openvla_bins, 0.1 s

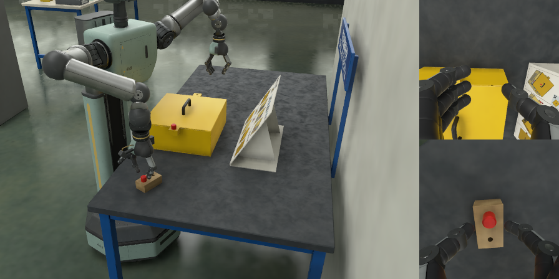R -247 121 1480, -4 86 51, -78 -34 52, 40, tips 0 -30 145, 23 102 129, 0 28 146, -23 103 129. L 43 -338 1955, -1 88 48, 96 14 -24, 41, tips 0 26 145, 23 -33 146, 0 -32 147, -23 -33 147. Base. Camera 912, 1 -87 -49

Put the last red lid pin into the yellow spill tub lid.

128 129 128 128 128 128 70 128 129 128 128 128 128 128 126 128 128 128 128 128 128 128 128 128 128 83 128 128 128 128 128 128 128 128 128 128 128 128 128 128 128
